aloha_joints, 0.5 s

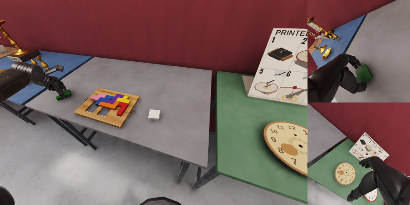R joints 31 113 31 115 -66 89 -145, 366 -343 1094, 0 0 -100, 100 0 0, 96, tips 15 -12 123, 21 106 124, 4 106 125, -13 107 122, -28 104 102. L joints 126 79 -120 63 76 -53 38, 522 718 788, 0 0 -100, -68 -74 0, 56, tips 15 -11 124, 24 -83 126, 6 -82 126, -10 -41 65, -22 -39 59. Torso joints 132. Base. Head 17 33. Camera 201 27 1202, 64 25 -73, 29 -95 -7
[2.191, 1.376, -2.094, 1.096, 1.323, -0.924, 0.671, 0.59, 0.015, -0.011, 0.124, 0.024, -0.083, 0.126, 0.006, -0.082, 0.126, -0.010, -0.041, 0.065, -0.022, -0.039, 0.059, 0.539, 1.978, 0.548, 2.011, -1.155, 1.550, -2.526, 1.00, 0.015, -0.012, 0.123, 0.021, 0.106, 0.124, 0.004, 0.106, 0.125, -0.013, 0.107, 0.122, -0.028, 0.104, 0.102, 0.132, 0.000, 0.000, 0.000, 0.302, 0.580]

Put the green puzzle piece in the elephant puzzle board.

[2.179, 1.373, -2.095, 1.094, 1.325, -0.912, 0.677, 0.33, 0.015, -0.016, 0.124, 0.024, -0.073, 0.126, 0.006, -0.075, 0.125, -0.010, -0.041, 0.066, -0.021, -0.039, 0.059, 0.539, 1.978, 0.548, 2.011, -1.155, 1.551, -2.526, 1.00, 0.015, -0.012, 0.123, 0.021, 0.106, 0.124, 0.004, 0.106, 0.125, -0.013, 0.107, 0.122, -0.028, 0.104, 0.102, 0.132, 0.000, 0.000, 0.000, 0.301, 0.580]
